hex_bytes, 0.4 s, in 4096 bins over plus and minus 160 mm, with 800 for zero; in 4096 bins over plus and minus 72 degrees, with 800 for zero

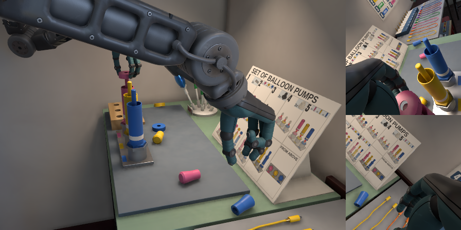R 119 275 473, -1 100 0, 85 1 52, 26, tips 15 26 125, 24 67 126, 6 68 125, -10 40 66. L -164 266 1021, 2 100 0, -81 1 58, 44, tips 16 -15 124, 24 -74 125, 6 -75 125, -10 -43 56. Base. Camera 1285, 0 38 92, 100 1 0

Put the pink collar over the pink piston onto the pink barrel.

800800800800800800BA380080080080080080080080080080080080080B8038898067F5801B0E800800800800800800800800800800800800800800800
